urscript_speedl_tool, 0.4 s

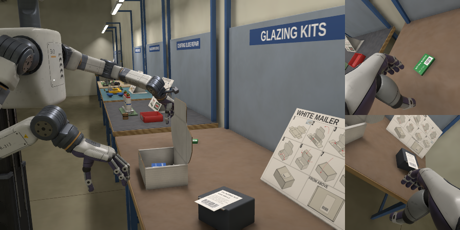R -185 337 834, 13 99 3, 97 -14 21, 73, tips 15 3 124, 21 91 125, 4 91 125, -13 91 122, -28 93 108. L -13 336 1670, 5 100 5, -50 6 -87, 75, tips 15 -2 125, 21 -92 126, 4 -92 125, -12 -92 121, -27 -94 107. Base. Camera 480, -1 18 98, 100 3 0

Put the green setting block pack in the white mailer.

speedl(in_tool([0.000, 0.000, 0.000, 0.00, 0.00, 0.00]), a=5) # right
rq_move(61) # right
set_thumb([0.000, 0.000, 0.000]) # right
set_index([0.000, 0.000, 0.000]) # right
set_middle([0.000, 0.000, 0.000]) # right
set_ring([0.000, 0.000, 0.000]) # right
set_little([0.000, 0.000, 0.000]) # right
speedl(in_tool([0.088, -0.157, 0.089, -0.10, -0.05, -0.63]), a=5) # left
rq_move(55) # left
set_thumb([0.000, 0.000, 0.000]) # left
set_index([0.000, -0.003, 0.000]) # left
set_middle([0.000, 0.000, 0.000]) # left
set_ring([0.000, 0.000, 0.000]) # left
set_little([0.000, 0.003, 0.000]) # left
set_base([0.000, 0.000, 0.000])
